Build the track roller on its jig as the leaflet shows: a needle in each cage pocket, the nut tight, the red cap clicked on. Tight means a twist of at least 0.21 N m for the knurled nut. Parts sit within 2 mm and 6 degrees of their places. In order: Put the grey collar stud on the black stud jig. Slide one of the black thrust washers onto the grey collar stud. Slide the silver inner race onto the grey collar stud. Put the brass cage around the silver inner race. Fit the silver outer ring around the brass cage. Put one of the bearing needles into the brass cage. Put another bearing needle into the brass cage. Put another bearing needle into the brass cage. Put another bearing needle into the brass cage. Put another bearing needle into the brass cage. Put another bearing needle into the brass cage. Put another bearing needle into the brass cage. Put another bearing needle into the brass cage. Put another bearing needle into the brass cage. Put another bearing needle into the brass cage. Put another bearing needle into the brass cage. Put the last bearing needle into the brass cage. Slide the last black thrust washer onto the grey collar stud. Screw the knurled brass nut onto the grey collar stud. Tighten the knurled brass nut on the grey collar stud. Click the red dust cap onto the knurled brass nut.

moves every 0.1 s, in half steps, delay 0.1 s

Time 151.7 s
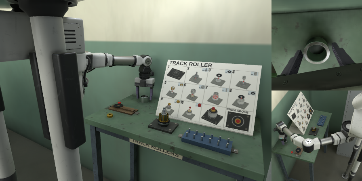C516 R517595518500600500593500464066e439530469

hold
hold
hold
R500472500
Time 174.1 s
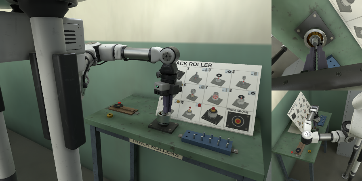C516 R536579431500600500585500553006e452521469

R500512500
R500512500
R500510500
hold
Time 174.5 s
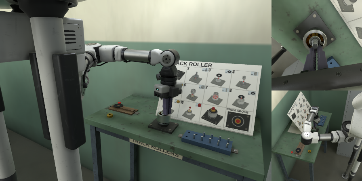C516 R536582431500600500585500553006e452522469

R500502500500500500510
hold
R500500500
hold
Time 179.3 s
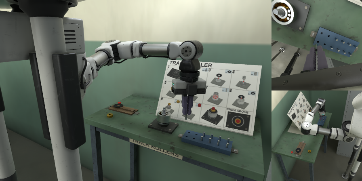C516 R548572413501600500600499504006e476519465

R434502575
R439510569
R455518551
R471524531
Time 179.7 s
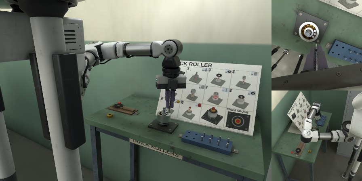C516 R536572428501600500600499504006e456520469

R487518512
hold
hold
hold
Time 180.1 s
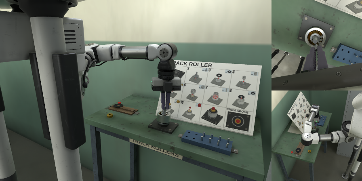C516 R533575430500600500600500504006e450522469

R502502501
R502506501e504512501
R500512500e504514501
R501512498
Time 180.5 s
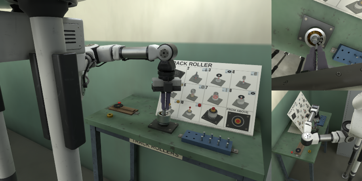C516 R533576431500600500600500504006e450523469

R501512498
R500512500
R500512500
R500512500
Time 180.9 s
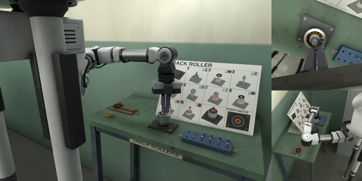C516 R533578430500600500600500504006e451525470

R500512500
R500512500
R500512500
R500510500
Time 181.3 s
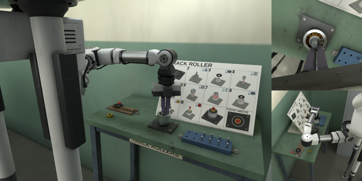C516 R533581430500600500600500504006e451526470

R500504500500500500510
hold
R500500500
hold
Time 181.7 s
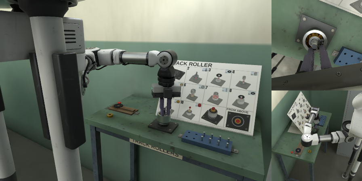C516 R533582430500600500600500504016e451527470

hold
hold
R501478498500502500500
R507458495500506500500
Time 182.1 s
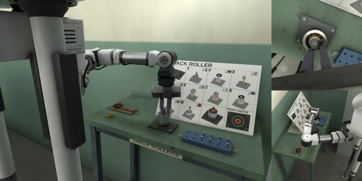C516 R533582430500600500600500504016e451527470

R530454480502514501500
R555466463502522501500
R578480448500530500500
R591490441500534500500
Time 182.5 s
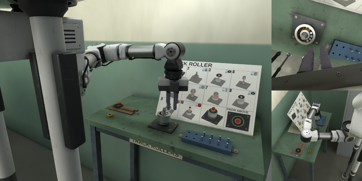C516 R541574425500600500600500493016e458522469

R597502438500536500500
R594512438500536500500
R583534445500534500500
R567554455500530500500
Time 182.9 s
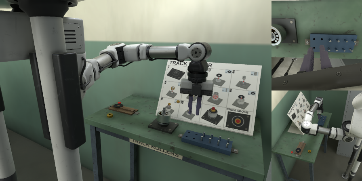C516 R560574412499600500595501468016e481522464

R540564474498524499500
R517560489500516497500
R504536498
R500514500
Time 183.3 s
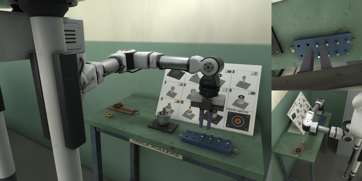C516 R567585408499600500589500455016e492528460

R499502502500500500500
hold
R500502500
R500516500
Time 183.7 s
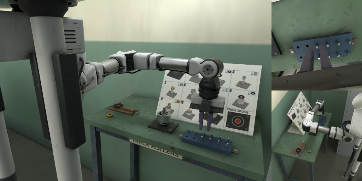C516 R567587408500600500589500454016e492529460

R500530500500500500484
R500526500
hold
hold
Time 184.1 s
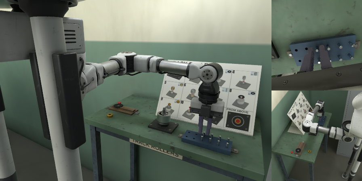C516 R567591408500600500589500454015e492531460

hold
hold
hold
hold
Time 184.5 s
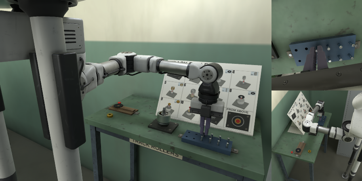C516 R567591407500600500589500454005e492531460

R500472500
R496442502
R483418511e478466508
R465414523e463466513
